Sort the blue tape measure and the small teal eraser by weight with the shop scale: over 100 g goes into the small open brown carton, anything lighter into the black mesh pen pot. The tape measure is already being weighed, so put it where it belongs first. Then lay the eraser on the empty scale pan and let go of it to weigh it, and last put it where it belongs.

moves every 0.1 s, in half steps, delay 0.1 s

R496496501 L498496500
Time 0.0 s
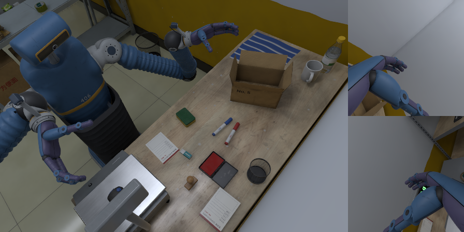C556 R426624310598497479481535408116t515473639i523611642m506611642r489611637e291659274 L528651434561483423423513437116t515527639i523389642m506389642r489389637e485773512

Li499500500m500502500
L496496501i497500500m499521499r500512501
R498498500 Li495500500m498554482r499550491
Li494500500m500567458r500572464
Li495500500m502550443r502562437
Lr502529445
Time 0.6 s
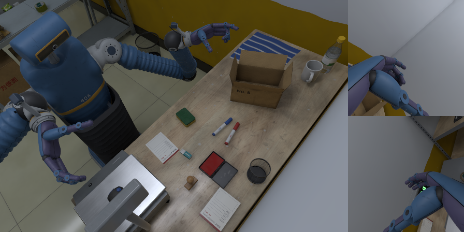C556 R426624310598497479481535408116t515473639i523611642m506611642r489611637e291659274 L528651434561483423423513437088t515527639i516389642m506460601r490463601e485773512

R496496501 Lr501506472
Lm500501494r501501492
Lt500499500i500501500r501500497
L495494495507504502500t500496502i500504500
L489490488514510505500t500493502i500507500
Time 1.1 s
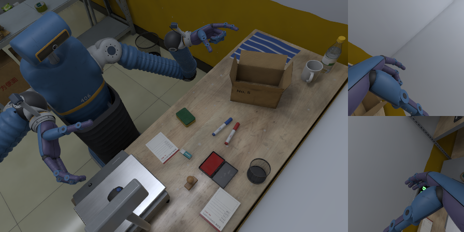C556 R426623310598497479481535408116t515473639i523611642m506611642r489611637e291659274 L528651433561484422423513437085t515527639i515390642m506465580r492469571e485773512

L485484483523514509500t500490502i500510500
L482484478528514511500t500489501i500510500
L479486474532514512500t500491503i500511500e539424525
L476488469533514514500t500489501i500510500e540420521
L471488466533512514500t500492500i500511500e541418508
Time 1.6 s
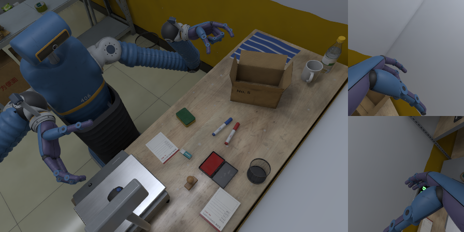C556 R426623310598497479481535408116t515473639i523611642m506611642r489611637e291659274 L523649426550511414414519452059t515510644i515407642m506466580r492469571e496754518

L463492462533512514500i500505500e541420490
L452494457533512516500t500497499i500505500
L438496450531514517500t500496501i500502500e540416455
L425494443529514515500t500493503i500511499m500500498r500500498e539398476
L416496439525516516500t500504498i500501500m500500501r499500500e533386492
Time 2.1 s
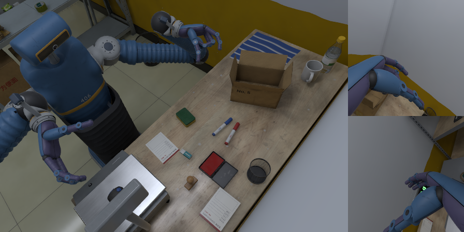C556 R427624310598497479481535408116t515473639i523611642m506611642r489611637e291659274 L510651415538539416408518466049t515504644i515415642m506466580r492469570e505736513

L412498440520516515500t500503496i500499500m500500501e527388491
L410500438516518514500r500500501e520398482
L410504438514518513500i500499500e516408475
L412502438512518514500t500496501e513412470
L411504436509518512500t500495502i500506500m500500499e509414469
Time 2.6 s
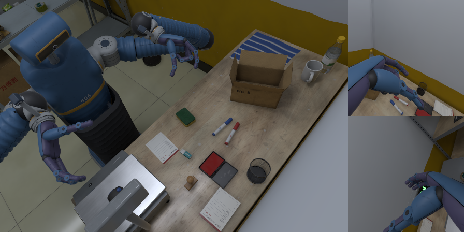C556 R426624310598497478481535408116t515473639i523611642m506611642r489611637e291659274 L487653399521557421402511481050t515505642i515416642m506466581r491469570e512707508

L411506436507518511500t500484504i501517498m500500496r500499497e505416470
L411510436507518511500t500498500i500499500m500501500r500500501e502420468
L415512433507520511500m500500501r500500501e499424465
L416512431504520509500e495422464
L418520430502518508500e496430462
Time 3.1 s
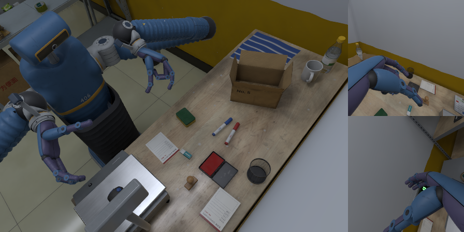C556 R426623310598497479481535408116t515473639i523611642m506611642r489611637e291658274 L463656382504564423400503497043t515500643i515418642m506466580r492468571e513683499

L420520428500518506500e499458440
L422526427500518506500e500494413
L425530426497518505500e501514407
L431534425495518503500e495520408
L435536424494516501500e497524414
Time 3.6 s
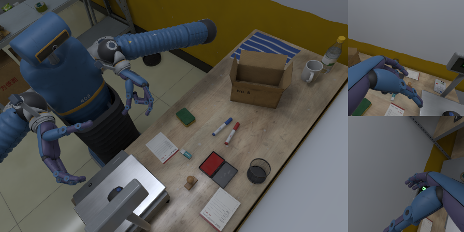C556 R426624310598497479481535408116t515473639i523611642m506611642r489611637e291659274 L442664362489564424401498513045t515501643i515416642m506465580r492468571e512674481

L439542425494516501500e493532417
L443546424492516502500e493542423
L450550424490516501500e492554430
L456556425490516501500e490576430
L462560425490518501500
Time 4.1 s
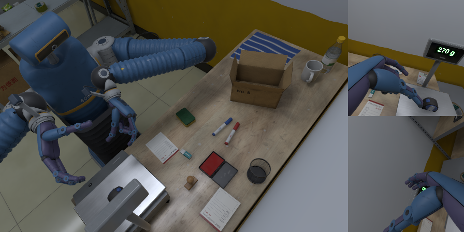C556 R426624310598497478481535408116t515473639i523611642m506611642r489611637e291658274 L425678339476559423404499529045t515501643i515416642m506465580r492468571e509685455

L469564425492518500500
L473568428492520500500
L481574435496522499500e494570483
L491578442500522498500e497560497
L501568456503520497500e499548504
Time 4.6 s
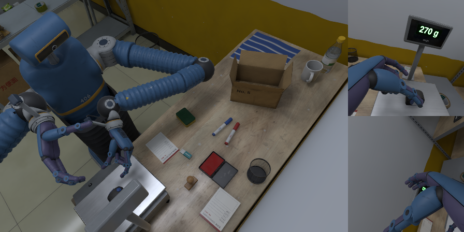C556 R426624310598497479481535408116t515473639i523611642m506611642r489611637e291658274 L418696321463556426410500544045t515501643i515416642m506465580r492468571e507701446

L507556471505518497500e501534510
L507534486504512499500e501520512
L504512499502504500500
hold
hold
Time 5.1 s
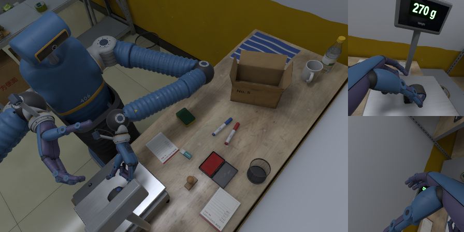C556 R426623310598497479481535408116t515473639i523611642m506611642r489611637e291658274 L419707316457559432416500554045t515501643i515416642m506465580r492468571e506707448

hold
L500496502
hold
L501492504
hold
L499494504
